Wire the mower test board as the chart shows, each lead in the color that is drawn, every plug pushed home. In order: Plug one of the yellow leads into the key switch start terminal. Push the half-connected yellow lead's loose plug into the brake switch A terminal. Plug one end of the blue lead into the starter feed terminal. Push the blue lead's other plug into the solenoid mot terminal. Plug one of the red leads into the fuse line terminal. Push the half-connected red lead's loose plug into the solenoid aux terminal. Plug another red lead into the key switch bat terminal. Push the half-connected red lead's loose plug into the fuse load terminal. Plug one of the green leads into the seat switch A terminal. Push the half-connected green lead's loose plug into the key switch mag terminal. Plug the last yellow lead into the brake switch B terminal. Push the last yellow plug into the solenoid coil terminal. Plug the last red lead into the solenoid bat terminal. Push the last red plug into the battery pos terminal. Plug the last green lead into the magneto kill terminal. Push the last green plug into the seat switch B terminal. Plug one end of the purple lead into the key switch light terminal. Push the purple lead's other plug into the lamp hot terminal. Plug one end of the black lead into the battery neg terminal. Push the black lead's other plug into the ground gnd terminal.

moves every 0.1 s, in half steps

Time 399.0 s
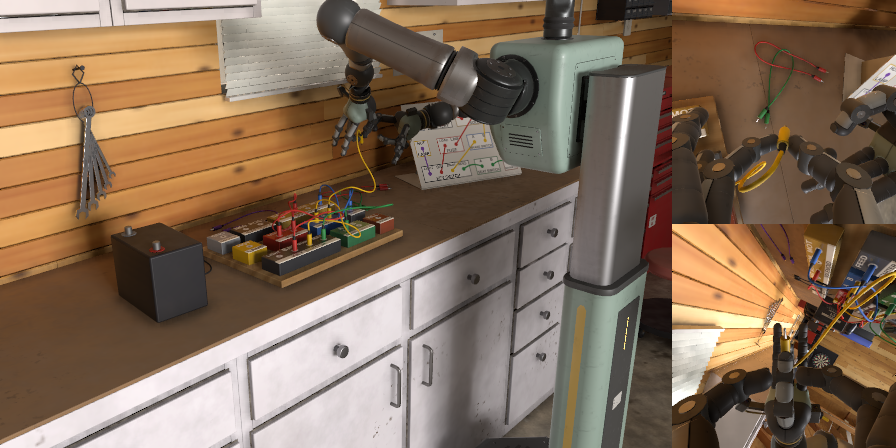C519 R525605739411515457544552427019t500481629i523602629m500518630r477603629e666581759 L513605732500586551583471548005t500511644i523422645m500489646r477422645e499518622

R523484504 L439524467448448521500e570460597
R525482507 L426528461450444516500
R526478507 L415530457455442507500
R527476508 L404534451462440496500e524548570
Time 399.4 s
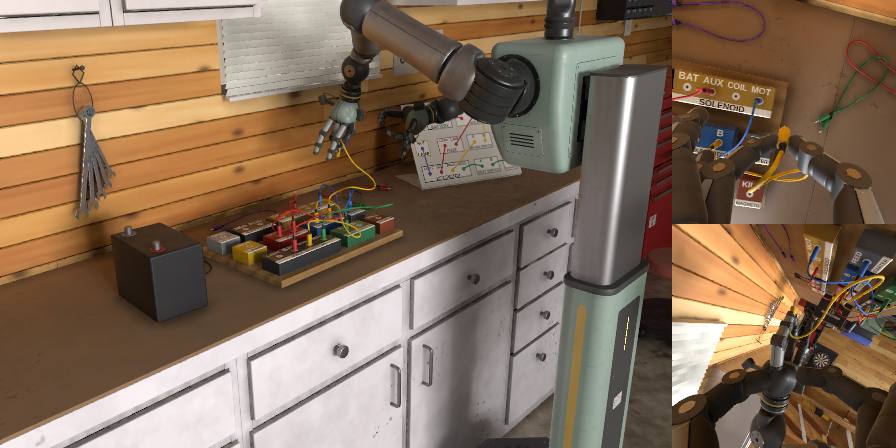C519 R531601741411515457544551426019t500481629i523602629m500518630r477603629e671578759 L496611724479597514557501582005t500511644i523422645m500489646r477422645e511514641

R526476511 L398538446470442484500e506572556
R526478515 L407546447479450476500e500574543
R524480516 L424552456488458477500
R521484513 L449554471495472483500
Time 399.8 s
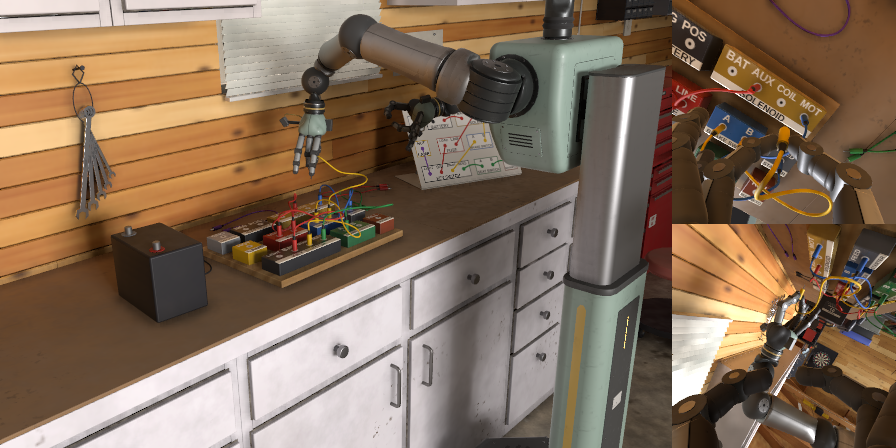C519 R536597745411515457544552427019t500481629i523602629m500518630r477603629e677575759 L477622714494600495525506597005t500511644i523422645m500489646r477422645e511529649

R516490508 L473560481497484488500
R508494503 L489558489
L497554493
L500540496500500500500
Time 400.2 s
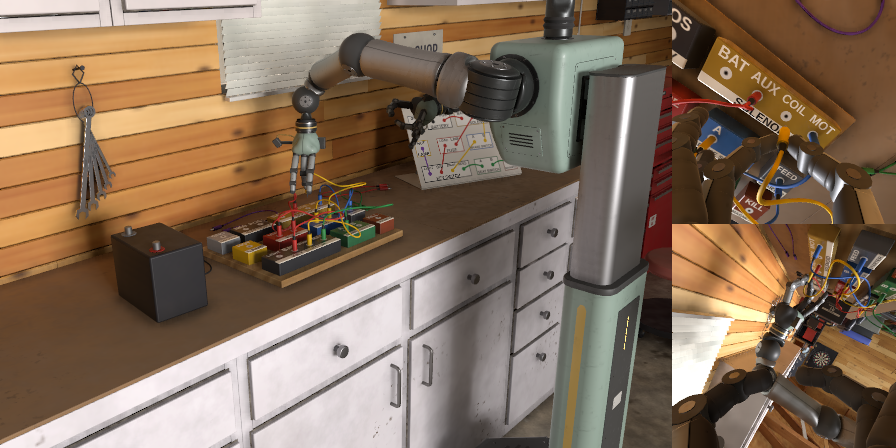C519 R538596747411515457544551427019t500481629i523602629m500518630r477603629e678574759 L475633713498600494521506598005t500511644i523422645m500489646r477422645e511539652

L500526496
R500498496 L501510497
L502502495
hold
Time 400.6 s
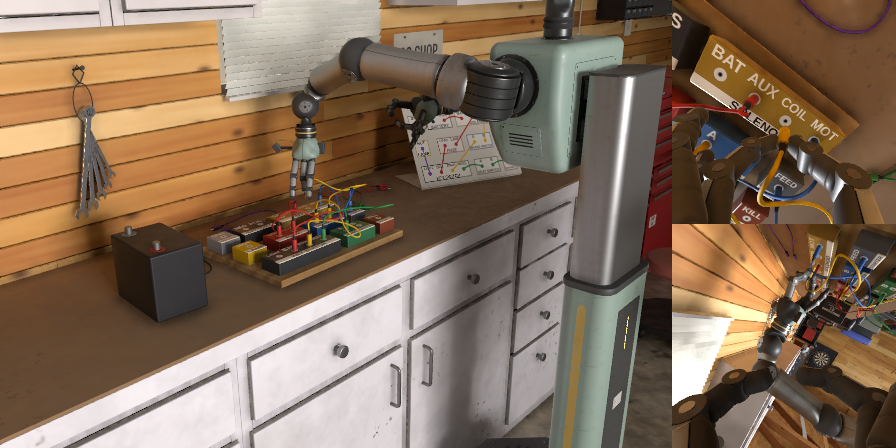C519 R538596747411515457544551427019t500481629i523602629m500518630r477603629e678574759 L475637713499600494521506598005t500511644i523422645m500489646r477422645e511542653

hold
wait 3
L501500493
hold
hold
